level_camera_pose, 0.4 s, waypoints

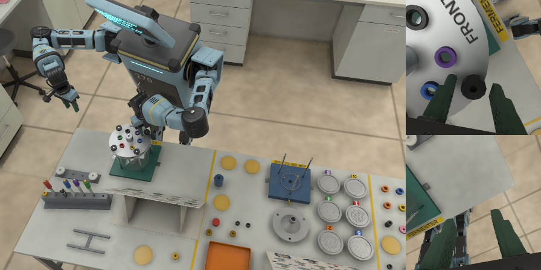R -618 1229 1056, 1 100 1, -89 1 45, 44. L -270 1322 985, 0 100 -1, 84 0 54, 42. Base. Camera 1539, 0 81 59, 100 0 0
R345807514501600501411501545044 L432831496500600499584500554042 B500500500

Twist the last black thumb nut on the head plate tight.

R345807514501600501411501546044 L432831496500600499584500554019
